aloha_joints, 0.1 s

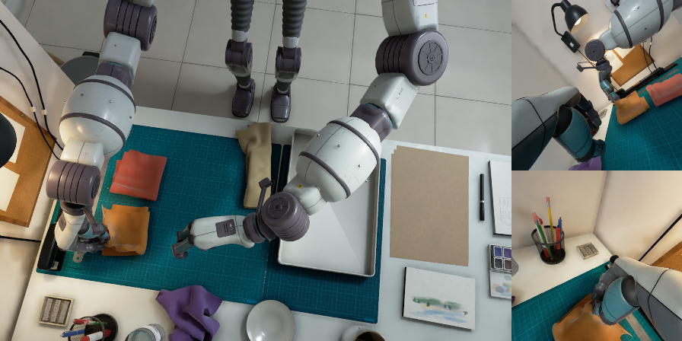R joints 52 13 -8 69 2 -82 62, 869 -314 65, 4 32 -95, 56 -79 -24, 0, tips 22 52 150, 29 70 153, 6 70 152. L joints 67 21 -61 64 -70 34 106, 855 -71 122, 31 -43 -85, -23 83 -51, 30, tips 21 -32 153, 30 -83 155, 6 -83 155. Torso joints 527. Base. Camera 924 78 1038, -29 -3 -96, -14 99 1
[1.171, 0.371, -1.057, 1.119, -1.220, 0.591, 1.843, 0.25, 0.021, -0.032, 0.153, 0.030, -0.083, 0.155, 0.006, -0.083, 0.155, 0.905, 0.224, -0.134, 1.198, 0.027, -1.432, 1.078, 0.00, 0.022, 0.052, 0.150, 0.029, 0.070, 0.153, 0.006, 0.070, 0.152, 0.527, 0.000, 0.000, 0.000]

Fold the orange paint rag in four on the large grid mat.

[1.171, 0.371, -1.056, 1.120, -1.219, 0.591, 1.843, 0.25, 0.021, -0.033, 0.153, 0.030, -0.082, 0.155, 0.006, -0.083, 0.155, 0.954, 0.218, -0.136, 1.116, 0.027, -1.472, 1.137, 0.00, 0.023, 0.057, 0.149, 0.029, 0.064, 0.151, 0.006, 0.070, 0.152, 0.527, 0.000, 0.000, 0.000]
